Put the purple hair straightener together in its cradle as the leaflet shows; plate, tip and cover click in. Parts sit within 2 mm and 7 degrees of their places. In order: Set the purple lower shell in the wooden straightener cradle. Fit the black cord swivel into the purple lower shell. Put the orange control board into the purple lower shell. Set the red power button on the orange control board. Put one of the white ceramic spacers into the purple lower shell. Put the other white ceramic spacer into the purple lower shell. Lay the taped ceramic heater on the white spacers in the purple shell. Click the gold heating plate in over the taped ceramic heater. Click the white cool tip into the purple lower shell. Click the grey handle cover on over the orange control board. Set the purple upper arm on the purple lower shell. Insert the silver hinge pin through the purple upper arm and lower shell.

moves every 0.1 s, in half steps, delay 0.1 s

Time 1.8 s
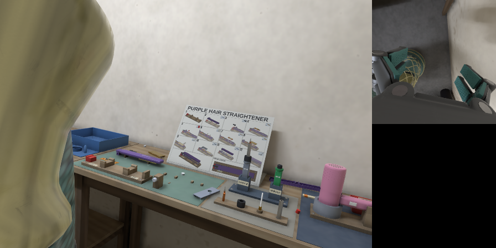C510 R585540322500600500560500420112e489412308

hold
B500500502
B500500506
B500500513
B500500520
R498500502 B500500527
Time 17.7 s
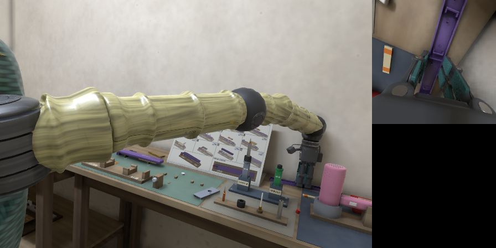C510 R628591494500600500532500595034e539519415

hold
Re512512489
R500502500
R500502498e510512490
Re510514490
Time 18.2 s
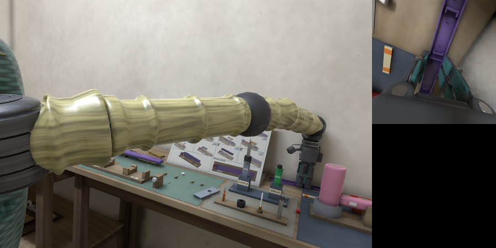C510 R628591494500600500532500595034e541521412

Re510516490
hold
R498488500
R498470500
R497438496
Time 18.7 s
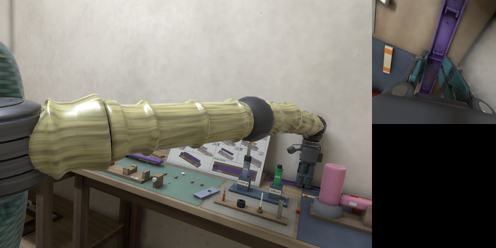C510 R628590494500600501532499595034e542521410

R496414491e507454484
R495394476e519434462
R492390459
R484390442
R478398431498500502500
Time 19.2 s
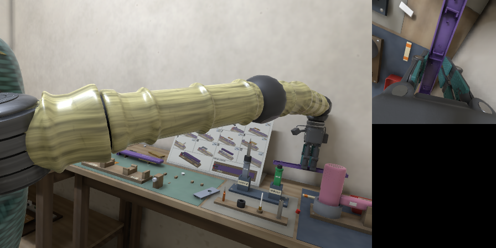C510 R627565488501600501532499595034e547502395

R470410420
R460422412e521430371
R449434406e519444360
R440446404e513456361
R427462409e508468366
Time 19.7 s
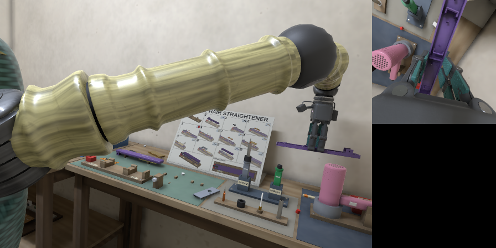C510 R617544466501600501532499595034e552484360

R417474413e505480371
R406486419e502492379
R398496429e500502390
R392506440e498510407
R388510451e498516421
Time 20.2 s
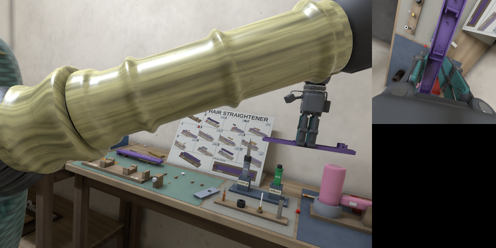C510 R593539445501600501532499595034e552482328

R382516462
R380520471498502502500
R376524482498508502500
R376524492498514502500e497500484
R376524502498526502500e496492501
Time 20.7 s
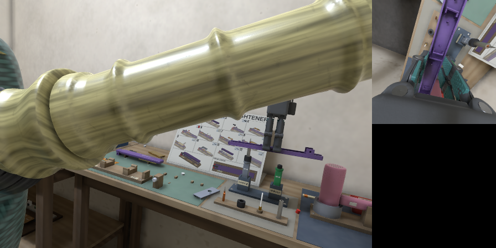C510 R561544436501600501535499594034e551484316

R377526508498540502500e495480513
R377526517498556502500e491466528
R378524522500570502500e486454542
R385522527500580502500e482446551
R396520529500582502500e477442558
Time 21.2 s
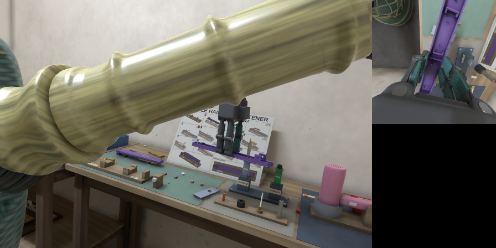C510 R526551441501600500579499561034e548474324

R400518532500584502500e472438565
R403518536500586500500e466434572
R404516538500586500500e459430582
R402516542500586502500e452428587
R401516544500588502500e441428593
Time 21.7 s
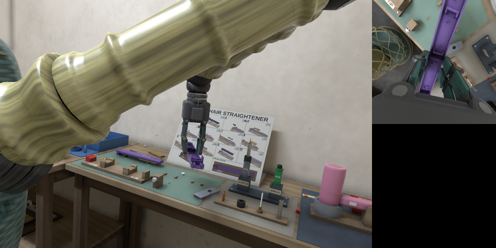C510 R503555449501600500600499495034e538455344

R402518548500590500500e430428600
R400518551500592500500e419428606
R397516555500594502500e407428608
R397518557502596502500e393432609
R398520561502598500500e381440609
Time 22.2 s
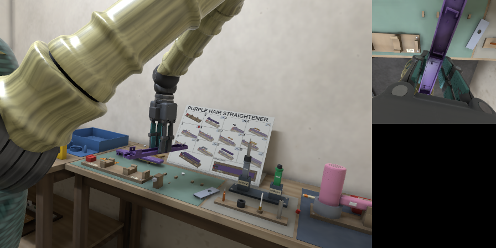C510 R476559461500600499563499422034e514436372

R398522563500598500500e373448607
R397524566500592502500e366460604
R399530567502584502500e367472602
R407540564502574500500e377488598
R421550553502560500500e395502588
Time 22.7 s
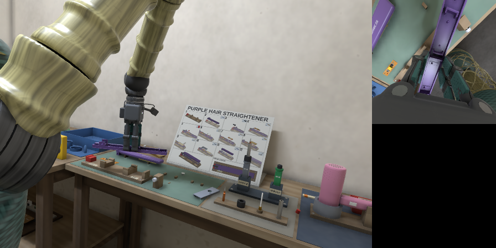C510 R450566478500600499485499401034e480426400

R440554538502546502500
R467544521502530502500
R488530511502518502500
R497516505
R498508502500502500500
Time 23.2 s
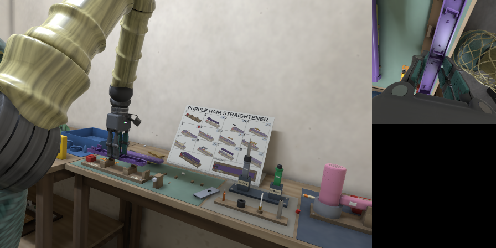C510 R439577484499600500456500410034e467428411

hold
hold
hold
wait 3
R500502500
hold
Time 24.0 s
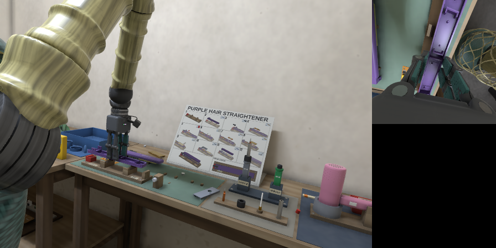C510 R439578484500600500455500410034e466429412

hold
hold
R501508504
R502518508
R501520506
R500514502
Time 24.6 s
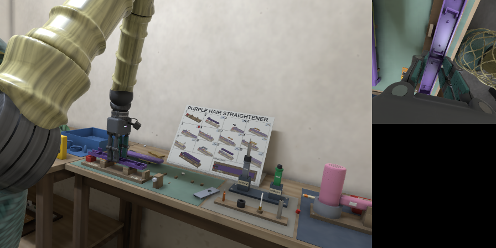C510 R440581486499600499455499410034e466430414

R500508500
R500508500
R500510500
R500510500
hold
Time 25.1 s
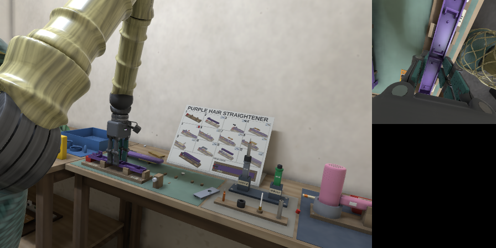C510 R440583486500600500455500411034e465431416

hold
hold
R498500500500500500510
R498500500500500500509
hold
hold
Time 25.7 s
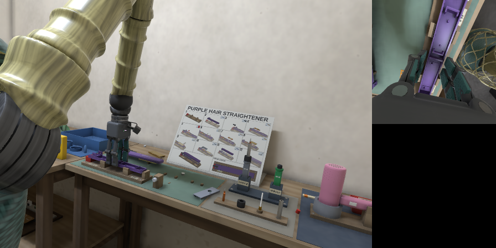C510 R440583486500600500455500411043e465432416

hold
hold
R500484500e508496488
R501468506e513490481
R504460532e513498491
R507466564500498500496e513512512
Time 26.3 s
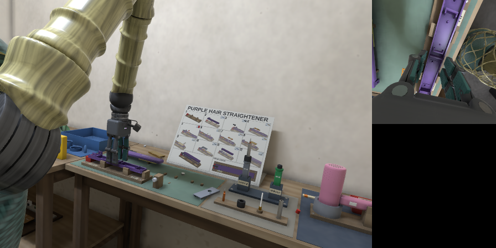C510 R440579487500600500455500410043e467431414

R509478594500496500500e513532534
R510488610500494500491e512544551
R511496614500492500500e512554559
R511500614500490500496e508558562
R513502614502490500500e504562562
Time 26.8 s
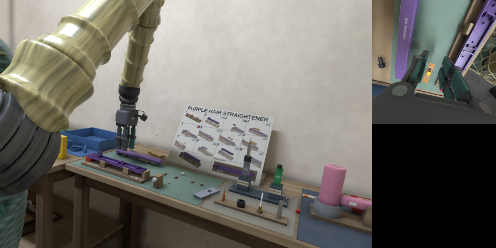C510 R443575513500600499460499408031e470443427

R511504616502490500500e500566563
R511512614502490500497e497572566
R510522610502490500500e493578565
R508534592502490500500e491576559
R508540572504492499500e492568551
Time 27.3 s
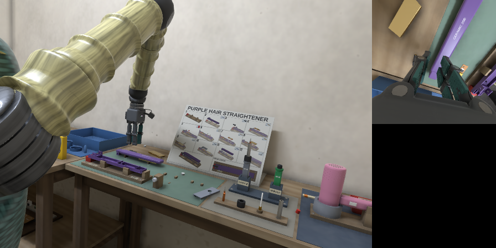C510 R446578543499600499469499405027e470463444

R504536542504494497500e494544530
R502528518
R499516504502498500500
R500508500
hold
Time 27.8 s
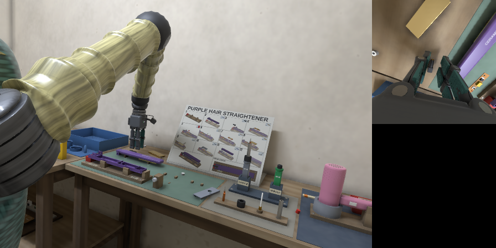C510 R447585551500600500473500404026e469470449

R500502500
hold
hold
R491506504500496500500
R481514508500494500500
R481520508500494500500
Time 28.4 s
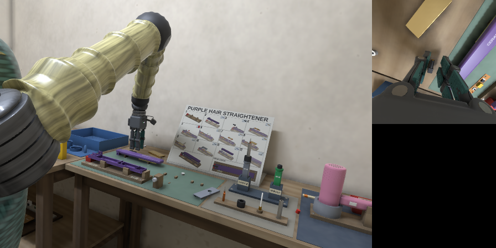C510 R446586552500600500474500403026e468471450

R489520504500496500500
R496514501
R498508500
hold
hold
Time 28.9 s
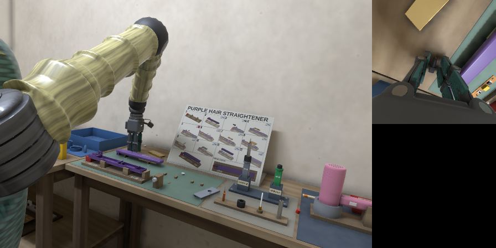C510 R443590553500600500477500403027e467473452

R500500500500500500483
hold
hold
hold
hold
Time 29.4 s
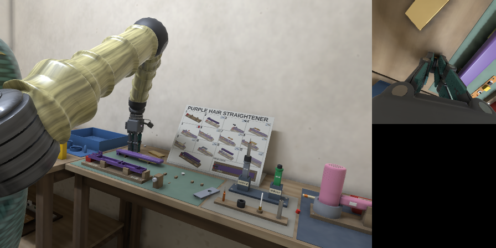C510 R443590553500600500477500403013e467474452

R500498500500500500496
R500498500500500500504
hold
hold
R500484498
R500466498500498500500
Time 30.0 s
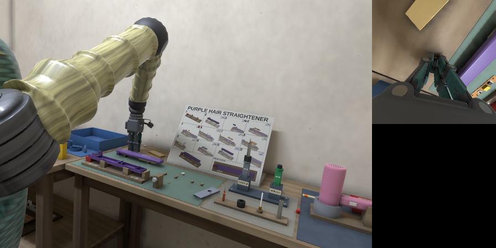C510 R443589553500600500477500403013e467473451

R495450493500494500500
R489446484500486500500e508466478
R482450473500474500500e515466475
R477458466500460500500e519468474
R471468457498442500500e524474475
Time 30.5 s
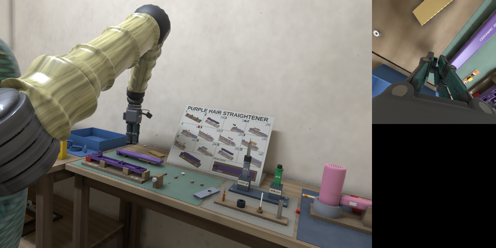C510 R440577548500600501496501400013e469464445

R469474455498426500500e532480475
R466484452498414500500e538490478
R465488450498406500500e545498479
R465492450498402500500e545504481
R465494450498402500500e544508485
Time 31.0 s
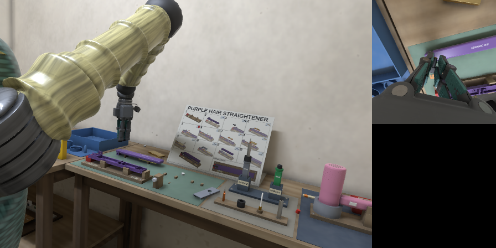C510 R431572535501600501569500428013e479461439

R465498450498402502500e544512487
R465500450498402502500e543516489
R465500450498402500500e539520492
R465500450498400500500e535520493
R463502448498400500500e534522495
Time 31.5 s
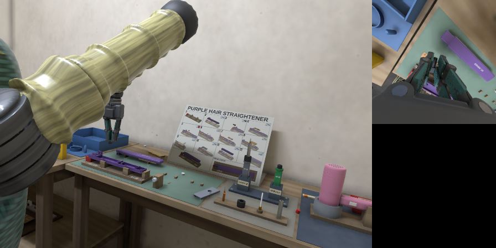C510 R421572521500600500599500512013e490465436

R465500450498402500500e532522496
R465502450498408500500e528522498
R464504450498418500500e522520500
R464506450500432500500e516516499
R466510452498448500500
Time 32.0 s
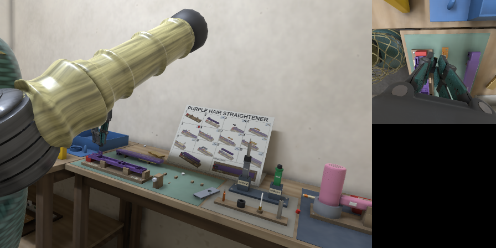C510 R412572507501600501561499580013e496470435

R474512462498466500500
R483512475498480502500
R491510487500490502500
R497506496500496500500
R500502500
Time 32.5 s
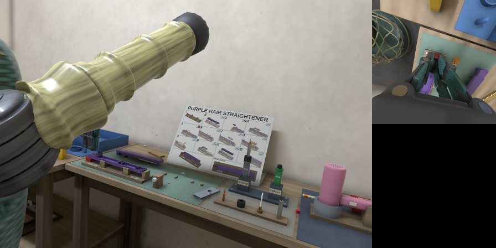C510 R408575501500600500545500589013e497471436

hold
hold
hold
R500508502
R501518504
R501520504
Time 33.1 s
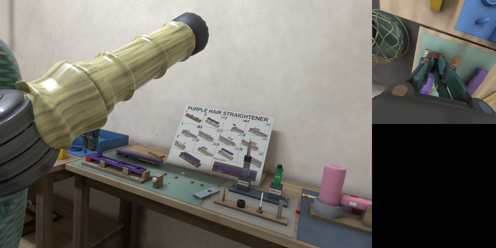C510 R408576502500600500545500589013e496472437

R500516502e502512508
R500512500
R500512500
R500510500
R500506500
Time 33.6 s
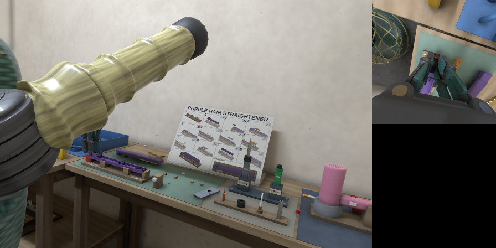C510 R408580502500600500545500589013e497474438

R500504500
hold
hold
hold
R500498500500500500510
R500498500500500500508
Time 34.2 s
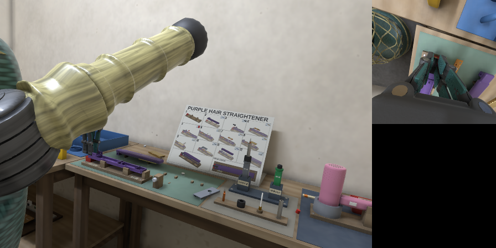C510 R408581502500600500545500589013e496474438

hold
hold
hold
hold
R498486500
R500468502
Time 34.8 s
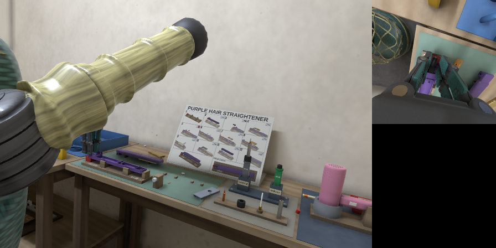C510 R408580502500600500545500589021e496474438

R515456515e511490485
R531458533500500500503e518500488
R552484557e520516496
R560514567500502500504e518532507
R547548552
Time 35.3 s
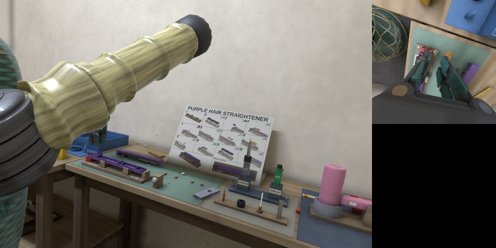C510 R416573511500600500545500589026e500476436

R529562531
R511554512
R503532504
R500518500e501512506
R500510500
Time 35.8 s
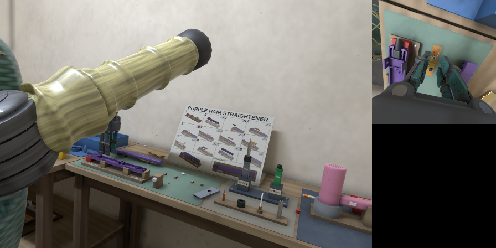C510 R422585517500600500545500589025e501482440

hold
hold
hold
hold
R500512498500502500500
R499524496500504500500
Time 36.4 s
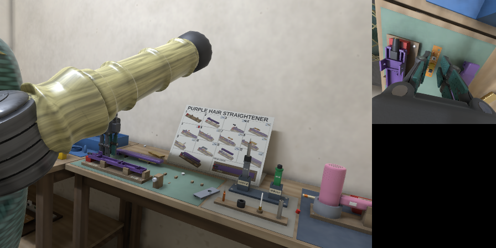C510 R422586517500600500546500589025e501482440

R500524498
R500514500
hold
hold
R500500500500500500483
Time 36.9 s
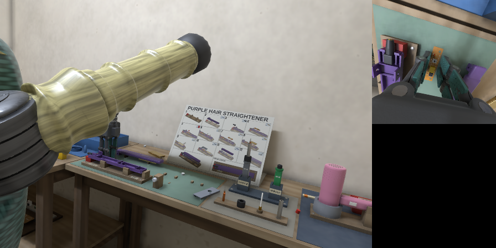C510 R422590517500600500547500588025e500484441

hold
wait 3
R500500500500500500496
hold
hold
R500484500
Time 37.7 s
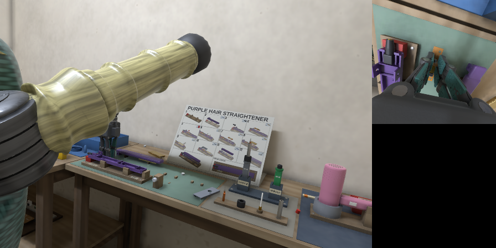C510 R422590517500600500547500588012e500484441

R500466498e506486489
R502442487e512476479
R507430472e518462466
R517438442e533456451
R524460414e545460440
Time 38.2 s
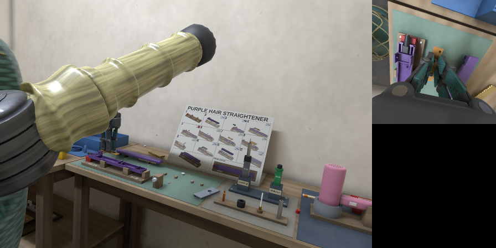C510 R424577510500600501547499588012e505476433

R527482409498498500500e545470442
R523498420498496500500e539482451
R516508446e528492468
R510510467e515498485
R503508485
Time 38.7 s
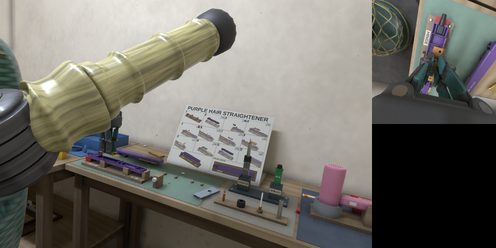C510 R429575492500600501545499589012e514471422

R501506494
hold
hold
hold
R498510500
R498520500
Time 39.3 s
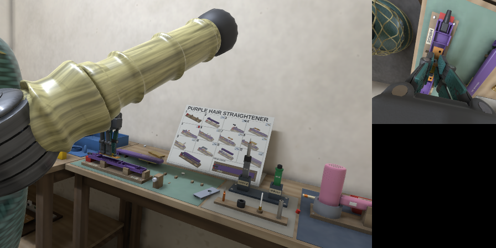C510 R429577491500600500546500589012e514471422

R498520500
R500514500
R500510500
R500508500
hold
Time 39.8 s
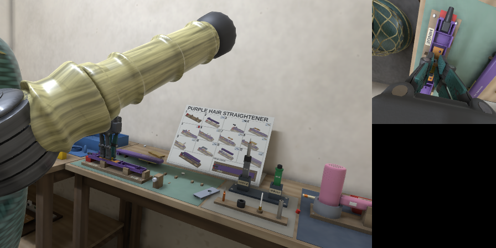C510 R429581492500600500545500589012e513473424

hold
hold
R500500500500498500510
R500500500500498500508
R498500500500500500500
hold
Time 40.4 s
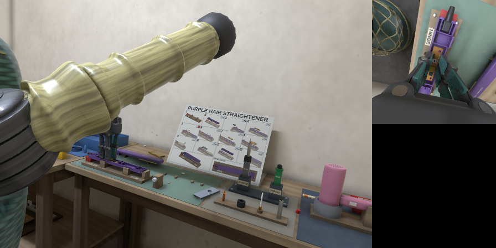C510 R429581492500600500545500589022e513473424

hold
hold
hold
hold
hold
R502482498e505498493
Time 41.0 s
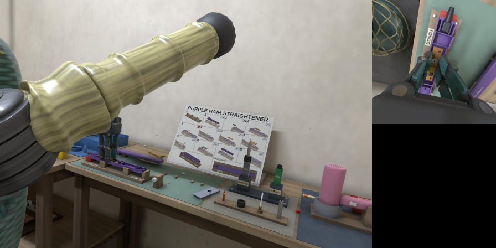C510 R429581492500600500545500589020e513473424

R505464497e509490482
R527448491e521482463
R553444481500498500500e539480441
R584454469500496500500e558490423
R602470461500494500500e570502413
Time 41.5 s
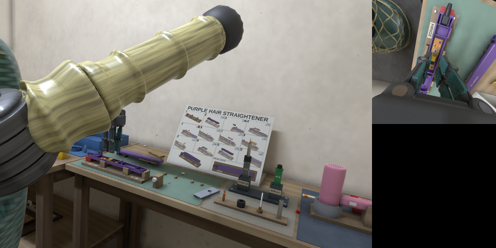C510 R437570489500600501544499590020e522469411

R612486457498490500500e571512408
R614494459498488500500e569520407
R614498457498486500500e565526405
R614498457500484498500e560526404
R614500459500482498500e554530405
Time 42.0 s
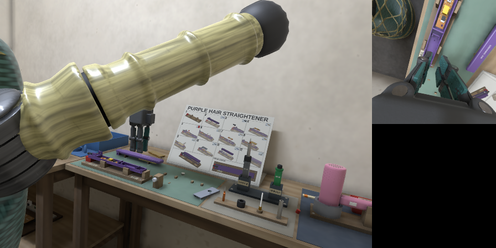C510 R467567477499600500535500594020e540475385

R612500459500480498503e549532407
R614500459498478498500e545534407
R614500457498478498500e540536406
R614500457500478500500e534536405
R614500457500478500500e529536409
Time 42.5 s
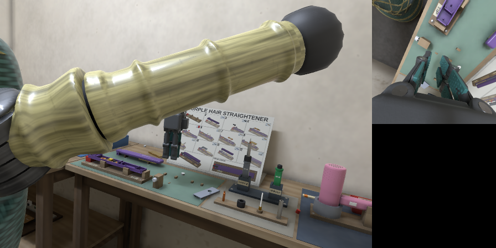C510 R498567466500600500516500599023e552484359

R614500459500480498500e524536414
R612500459500480498500e518536419
R612500459500478498500e515536422
R614498459500478498500e510534429
R614500459498480498500e508532437
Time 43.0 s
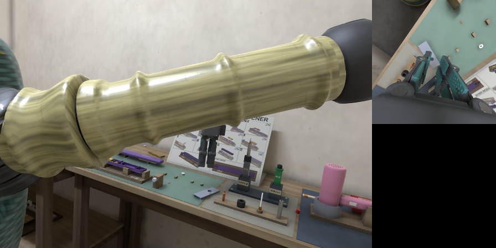C510 R528567454499600501496499600023e557495337

R614498459498480498500e507532442
R614500459500480498500e505534444
R614504459500480498500
R612510459500480498500
R613514461500482498500
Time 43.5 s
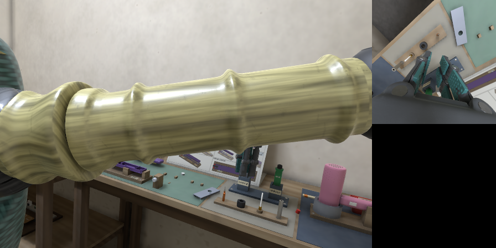C510 R559568443499600500478500597023e558503322

R609528462500484498500
R603542463500486498500e504534477
R580556472500490498500
R557562480500492498500
R529548492500494498500
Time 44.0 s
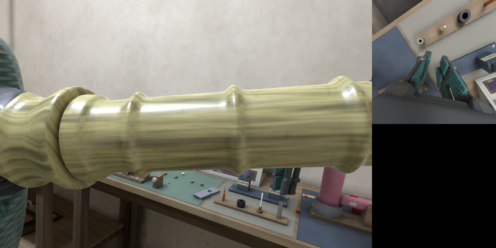C510 R585579433499600500466499594023e559510317

R510534498
R500516502
R498508500
hold
hold
